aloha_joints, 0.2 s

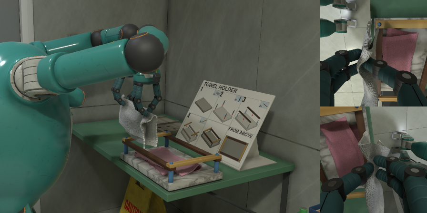R joints 95 79 -64 126 109 -93 -111, 345 -219 236, 1 1 -100, -100 -1 -1, 0, tips 0 -8 146, 12 8 147, -12 9 147. L joints 107 29 -67 99 104 -96 -84, 346 -57 236, -1 0 -100, 100 3 -1, 0, tips 0 -7 141, 12 -23 146, -12 -23 145. Torso joints 484. Base. Camera -164 -1327 507, 44 87 -21, 90 -44 3
[1.876, 0.499, -1.169, 1.723, 1.819, -1.673, -1.462, 0.00, 0.000, -0.007, 0.141, 0.012, -0.023, 0.146, -0.012, -0.023, 0.145, 1.653, 1.384, -1.115, 2.196, 1.911, -1.627, -1.945, 0.00, 0.000, -0.008, 0.146, 0.012, 0.008, 0.147, -0.012, 0.009, 0.147, 0.484, 0.000, 0.000, 0.000]

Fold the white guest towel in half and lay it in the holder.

[1.916, 0.418, -1.196, 1.645, 1.819, -1.650, -1.462, 0.00, 0.000, -0.019, 0.133, 0.012, -0.009, 0.141, -0.012, -0.011, 0.142, 1.617, 1.475, -1.105, 2.219, 1.907, -1.626, -2.013, 0.00, 0.000, 0.016, 0.132, 0.012, -0.011, 0.137, -0.012, -0.009, 0.138, 0.484, 0.000, 0.000, 0.000]
